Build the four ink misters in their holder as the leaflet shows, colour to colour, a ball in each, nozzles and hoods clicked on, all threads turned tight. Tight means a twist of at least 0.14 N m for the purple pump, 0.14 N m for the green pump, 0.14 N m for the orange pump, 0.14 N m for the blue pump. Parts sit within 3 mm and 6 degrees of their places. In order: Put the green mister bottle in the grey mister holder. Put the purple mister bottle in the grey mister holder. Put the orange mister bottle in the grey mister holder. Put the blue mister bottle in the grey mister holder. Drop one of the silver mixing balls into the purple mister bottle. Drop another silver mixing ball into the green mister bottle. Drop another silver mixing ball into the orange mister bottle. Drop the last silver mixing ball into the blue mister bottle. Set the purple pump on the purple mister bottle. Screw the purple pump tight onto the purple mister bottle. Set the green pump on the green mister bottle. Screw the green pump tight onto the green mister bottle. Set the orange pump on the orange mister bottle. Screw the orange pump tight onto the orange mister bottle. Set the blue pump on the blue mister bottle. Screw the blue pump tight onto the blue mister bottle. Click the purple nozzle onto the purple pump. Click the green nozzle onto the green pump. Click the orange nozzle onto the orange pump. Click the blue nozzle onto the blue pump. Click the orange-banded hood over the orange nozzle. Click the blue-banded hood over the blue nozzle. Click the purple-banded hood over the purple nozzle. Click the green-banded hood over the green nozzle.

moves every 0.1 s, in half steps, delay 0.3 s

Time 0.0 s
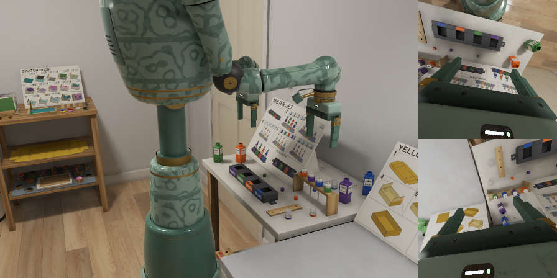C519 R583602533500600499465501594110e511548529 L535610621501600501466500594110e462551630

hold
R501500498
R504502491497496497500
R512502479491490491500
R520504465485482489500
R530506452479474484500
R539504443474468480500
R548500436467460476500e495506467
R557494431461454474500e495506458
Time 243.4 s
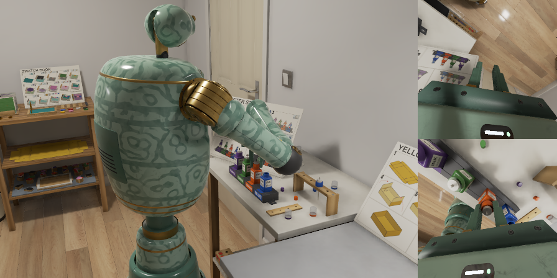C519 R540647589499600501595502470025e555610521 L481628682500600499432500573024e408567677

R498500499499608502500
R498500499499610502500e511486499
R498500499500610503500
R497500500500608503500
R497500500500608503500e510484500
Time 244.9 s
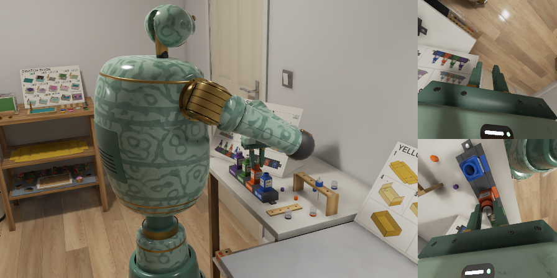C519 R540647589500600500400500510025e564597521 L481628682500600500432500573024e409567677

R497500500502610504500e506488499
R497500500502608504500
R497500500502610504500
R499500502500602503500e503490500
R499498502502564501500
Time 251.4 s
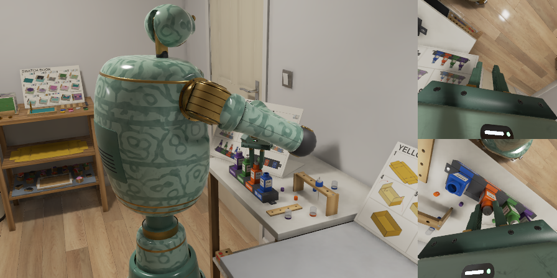C519 R540648589499600500418500557024e565595521 L481628682500600500432500573024e409567677

R499500502503602503500
R499500502503566503500
hold
hold
R499500502502500501500
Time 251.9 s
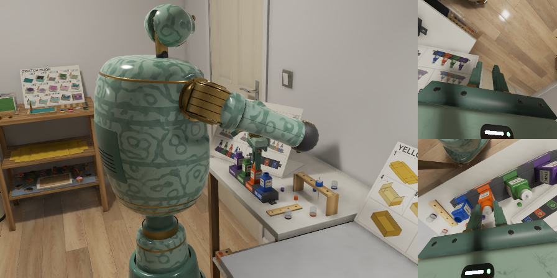C519 R540648588499600500502500600024e566591522 L481628682500600500432500573024e409567677

hold
hold
R499500502502498501510
hold
hold
hold
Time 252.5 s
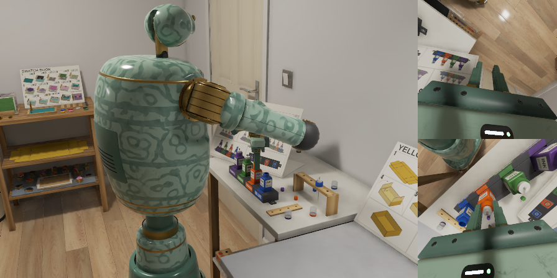C519 R540648589499600500503500600034e566591522 L481628682500600500432500573024e408567677

R500498500503492500500
R500498500501456498500
R498500499501416498500e494516498
R498500499501394498500
R501500498500390497500
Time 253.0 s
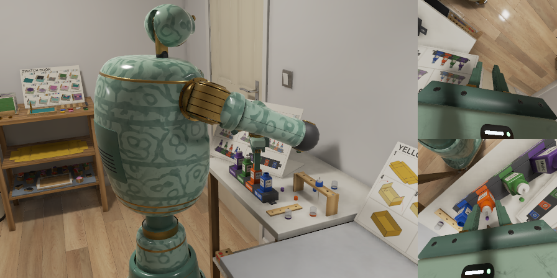C519 R540648589499600501482499598034e566592521 L481628682500600499432500573024e408567677

R501498498500392497500e493516499
R498500499501390498500
R498500499501390498500
R500500500500392497500
R500500500500392497500e489516501
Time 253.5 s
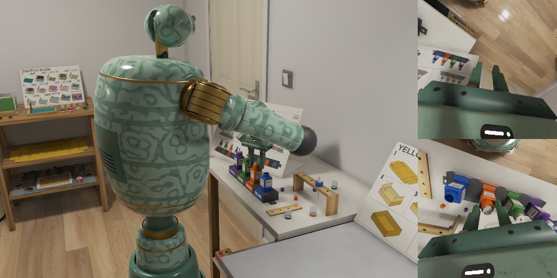C519 R540648589498600501407498536034e564597520 L481628682500600499432500573024e408568677

R500500500501392498500
R498500499501392498500
R498500499500390497500e490516500
R498500499500390497500
R500498500501390498500
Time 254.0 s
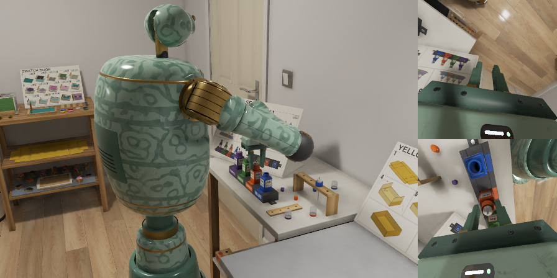C519 R540648589498600501420499440034e562600520 L481628682500600499432500573024e408567677

R500498500501392498500e490518497
R501500498503392497500
R498500499503392497500
R500500500501390498500e489516501
R500500500500392497500
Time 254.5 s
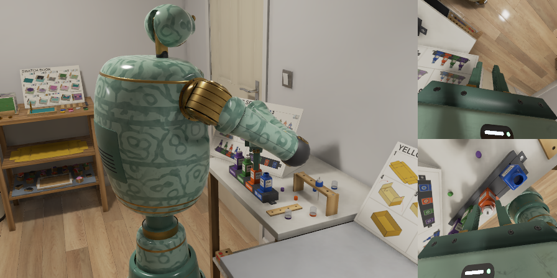C519 R540648589499600501509501400034e559605520 L481628682500600499432500573024e409567677

R498500499500392497500
R500498500501392498500e484518500
R501500498501398498500
R498500499501436498500
hold
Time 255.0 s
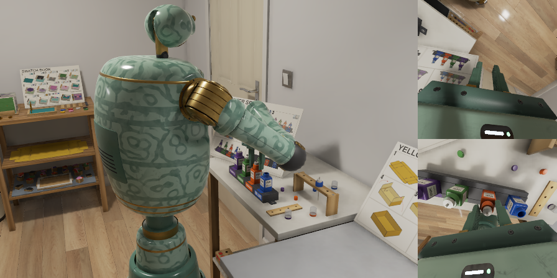C519 R540648589499600500584501446034e556609520 L481628682500600500432500573024e408567677

R500498500
R501500498500500500500
hold
hold
R500498500500500500465
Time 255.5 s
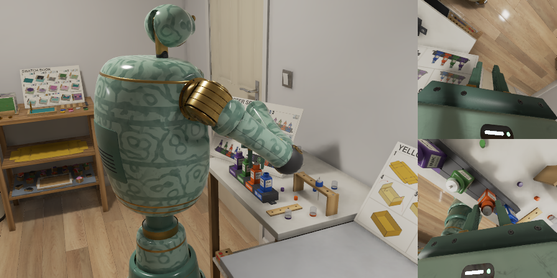C519 R540648589499600501596501472034e555610520 L481628682500600499432500573024e408567677

hold
hold
hold
R498498499500508500500
R498500499500546500500
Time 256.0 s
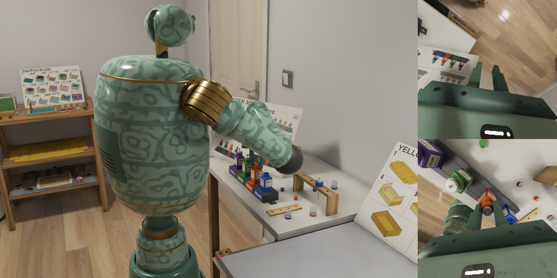C519 R540648589499600500596501472025e555610520 L481628682500600499432500573024e408567677

R500500500500586500500e508490499
R499500502500604503500
R499498502500608503500
R497498500500610503500e511486499
R497498500500610503500
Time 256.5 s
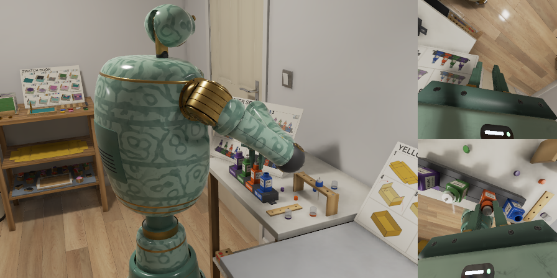C519 R540648589499600500561501421025e557608520 L481628682500600500432500573024e409567677

R497498500500610503500
R499498502500608503500e508488499
R499500502500608503500
R499500502502608501500
R499498502502608501500e507490498
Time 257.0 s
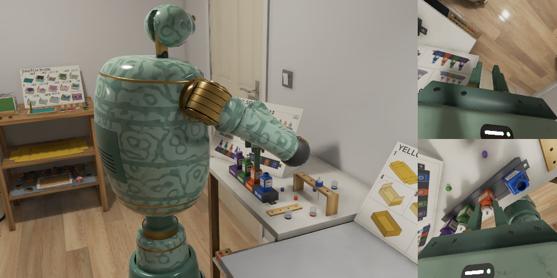C519 R540648589499600500475500403025e560603520 L481628682500600500432500573024e409567677

R500498500502610501500
R500498500500610503500
R498500499500610503500e508488499
R497500500500610503500
R497498500500608503500
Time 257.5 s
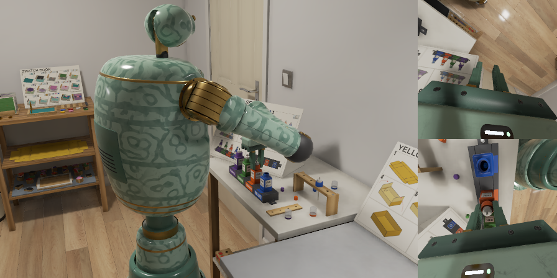C519 R540648589499600500402499480025e563599520 L481628682500600500432500573024e408567677

R499498502500610503500e506488499
R499500502500608503500
R497500500502608501500
R497498500502608501500
R499498502502610504500e505492497
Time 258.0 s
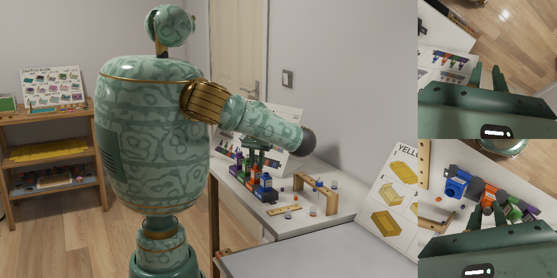C519 R540649589499600500424500565025e564595521 L481628682500600500432500573024e408567677

R499498502502602504500
R499498502503566503500
hold
hold
hold
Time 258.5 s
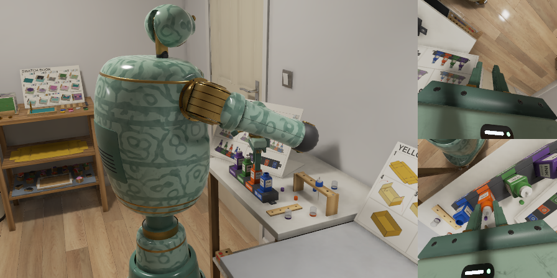C519 R540649588499600500503500600025e566592522 L481628682500600500432500573024e409567677

R499498502503500500510
hold
hold
hold
R500500500500476500500
R500500500500432500500
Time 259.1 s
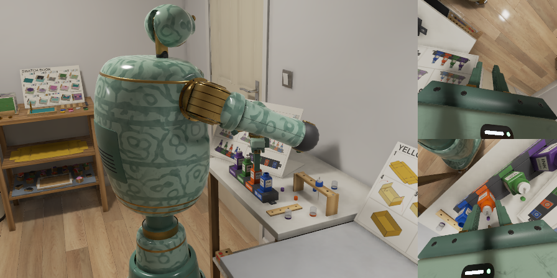C519 R540648589499600501504499600035e566592521 L481628682500600499432500573024e408567677

R498500499501400498500e493518496
R500500497501392498500
R501500498500390497500
R500498500500392497500e493514499
R500498500501392498500
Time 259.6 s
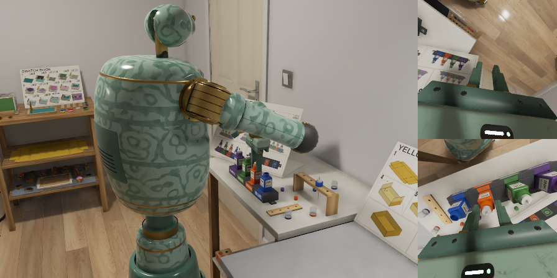C519 R540649589498600501444498583035e565595521 L481628682500600499432500573024e408567677

R498500499501390498500
R498500499501390498500
R500500500501390498500e490518500
R500500500500390497500
R498500499501392496500
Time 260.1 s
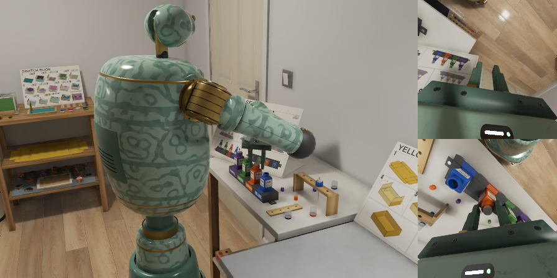C519 R540649589498600501400498507035e563598520 L481628682500600499432500573024e408567677

R498500499503392497500e490516497
R500500500501390498500
R500498500501390498500e489516501
R500498500501392498500
R500500497500390497500
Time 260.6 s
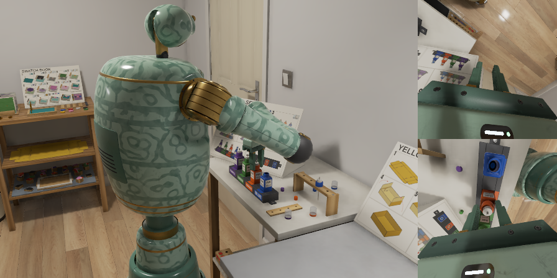C519 R540649589499600501442500419035e561602520 L481628682500600499432500573024e408567677

R500500497500390497500e487518500
R500500500501392498500
R500500500501392498500
R500500500503390497500e487516500
R498498499501390498500
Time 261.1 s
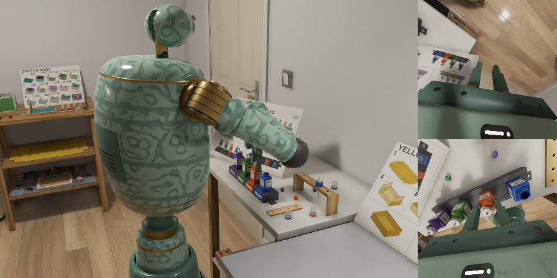C519 R540649589498600500538501408035e558607520 L481628682500600499432500573024e409567677

R498500499501414498500
R500500500501458498500
R500500500500490500500
hold
hold
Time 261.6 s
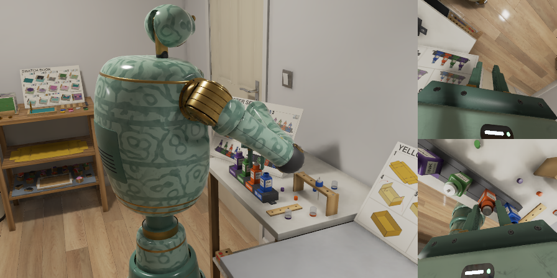C519 R540649589499600501596501472035e555609520 L481628682500600499432500573024e408567677

R498498499500500500485
hold
hold
hold
R500500500500522500500e498504499
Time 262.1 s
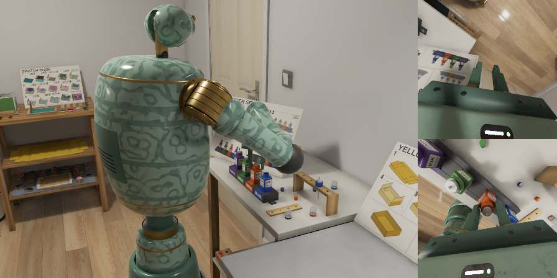C519 R540648589498600500596502472025e556609520 L481628682500600499432500573024e408567677

R500500500500562500500
R498500499499590502500
R498500499500600503500e510488498
R498500499500600503500
R498500499500600503500
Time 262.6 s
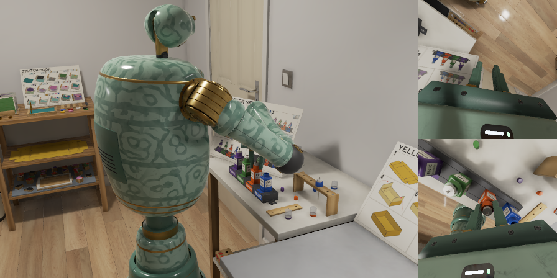C519 R540649589499600500578501438025e557608520 L481628682500600500432500573024e408568677

R499500502500600503500e507488501
R499500502500598503500
R497500500500600503500
R499500502500600503500e508490499
R499500502500600503500
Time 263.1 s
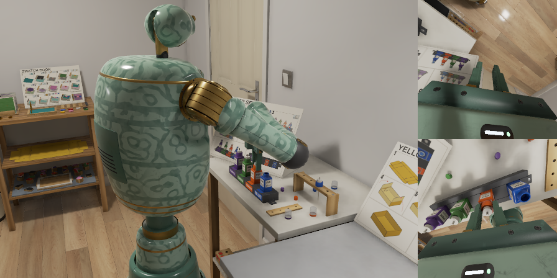C519 R540649589499600500507500400025e559604520 L481628682500600500432500573024e409567677

R499498502500600503500
R499500502500600503500e506490499
R500500500500600503500
R498500499500600503500
R498500499500598503500e506492499
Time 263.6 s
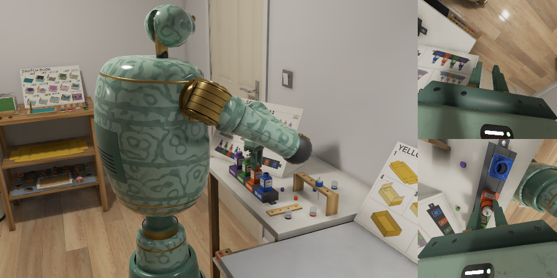C519 R540649589499600500424499434025e562601520 L481628682500600500432500573024e408567677

R497498500499592502500
R497498500499580502500
R497500500500564503500
R500500500500548503500
R498500499500532503500
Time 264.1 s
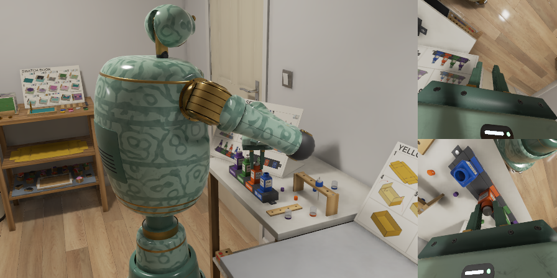C519 R540649589500600500401500517025e564597521 L481628682500600499432500573024e409567677

R498500499502516501500
hold
hold
R499500502499502502519
hold
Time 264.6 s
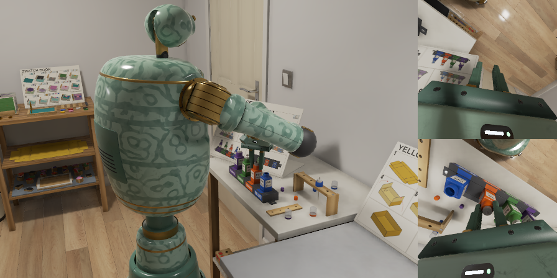C519 R540649589499600501411499546025e564596520 L481628682500600499432500573024e408567677

hold
hold
hold
hold
hold
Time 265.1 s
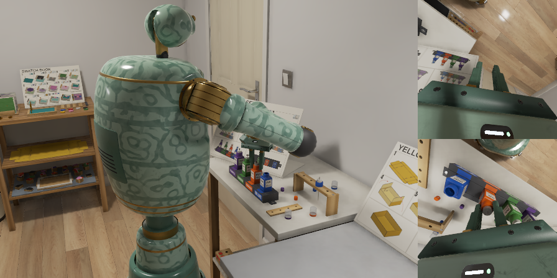C519 R540649589499600500411499547024e564596521 L481628682500600500432500573024e408567677

R500498497
R500496497
R500486500e500498500
R500472500
R498458499
R503448497
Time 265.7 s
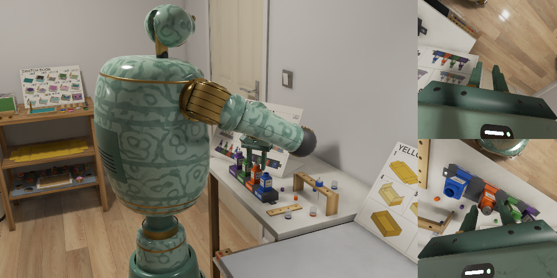C519 R540648589499600500412499547044e564596521 L481628682500600499432500573024e408567677

R515440489500498500500
R532440477
R556452463500496500500
R578466450498496499500e518480437
R586480444e512492429
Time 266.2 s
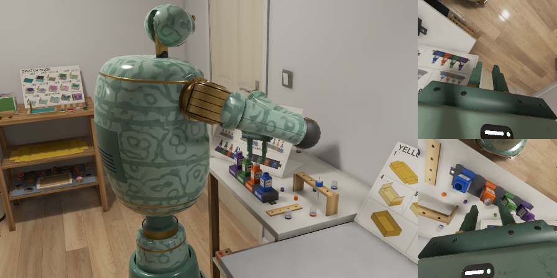C519 R543634587499600501411498546044e569586519 L481628682500600499432501573024e408567677

R588492443498498499500
R588498443498496499500
R590504442
R588512443500498500500
R588518443500498497500
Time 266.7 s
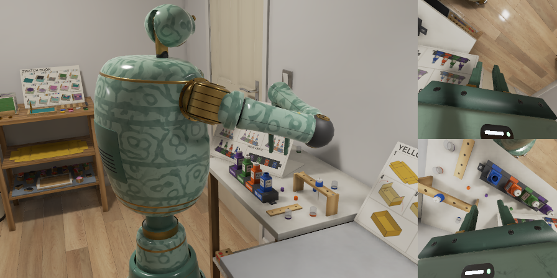C519 R565629572499600500410499544044e572583501 L481628682500600499432501573024e408567677

R583524447500498497500e489516460
R572526453498498499500
R550526468498498499500
R527524483
R511516493
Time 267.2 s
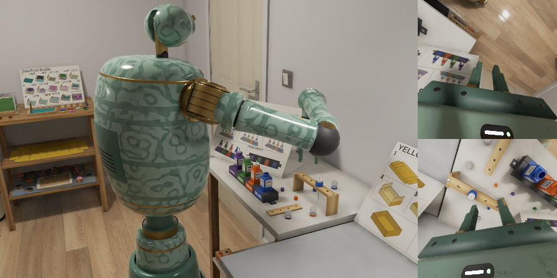C519 R588634558499600500409499542044e570585488 L481628682500600499432501573024e408567677

R503504497501500498500
hold
hold
hold
R498508499
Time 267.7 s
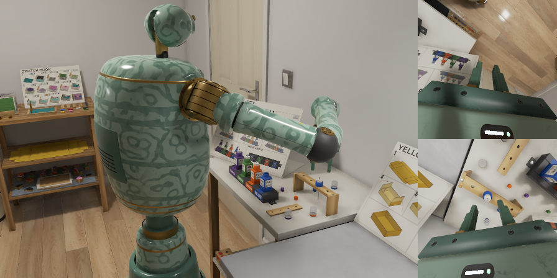C519 R591638555500600500409500541044e569587487 L481628682500600499432500573024e408567677

R495518496
R495524496
R497524495
R497528497
R498530499
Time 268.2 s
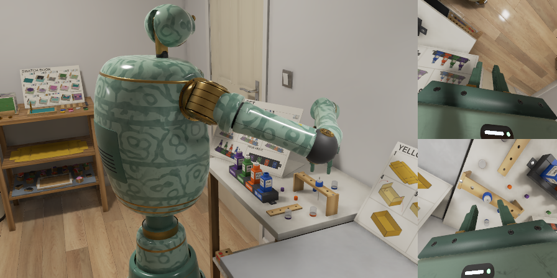C519 R591640555500600500409500541044e568588486 L481628682500600499432500573024e409567677

R500532500
R500530500
R500522500
R500514500
hold
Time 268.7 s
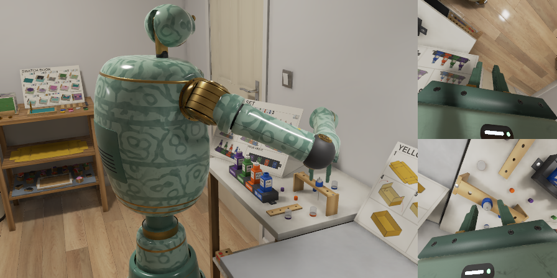C519 R591648554500600500409500541044e566592487 L481628682500600499432500573024e408567677

hold
hold
R498498499500500500460
R498498499500500500460
R498500499500500500460
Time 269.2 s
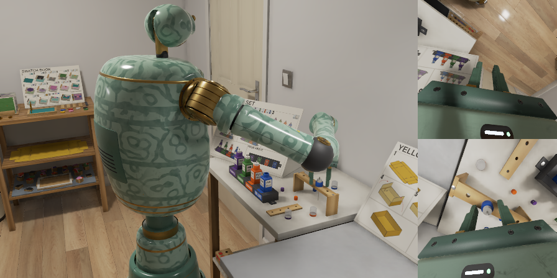C519 R590651554500600500409500541044e566593487 L481628682500600499432500573024e408567677

R500500500500500500490
R500486500500500500490
R500464500500500500490
R498434499
R498408499
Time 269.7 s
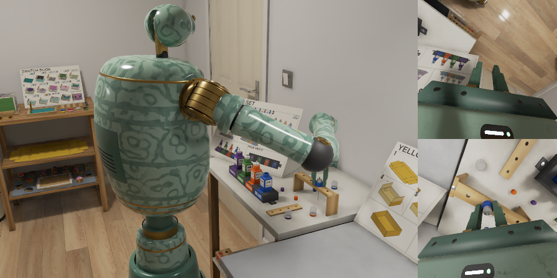C519 R590649554500600500409500541024e566592487 L481628682500600499432500573024e408567677

R490398502500488500500
R472400508500466500500
R449416518497450500500
R427438528497446500500
R410454537497444500500e510488535
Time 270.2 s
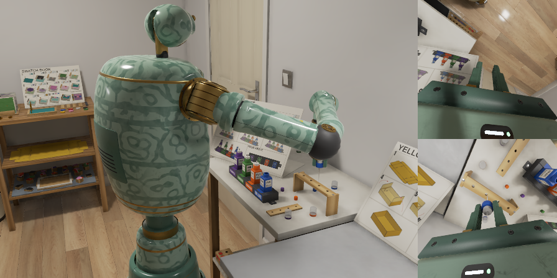C519 R588628555500600501405500530024e570581486 L481628682500600499432500573024e409567677

R400472539499444502500
R399490541500444500500
R397506539500444500500
R404522537500446500500
R419538532499450502500e488546552
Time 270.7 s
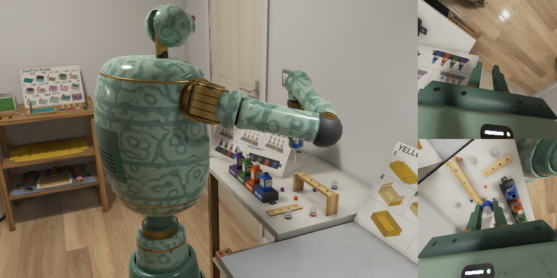C519 R565617565501600500402501480024e573578495 L481628682500600500432500573024e409567677

R445544522499460502500
R473538511500472500500
R490524502501484498500
R497510500
hold
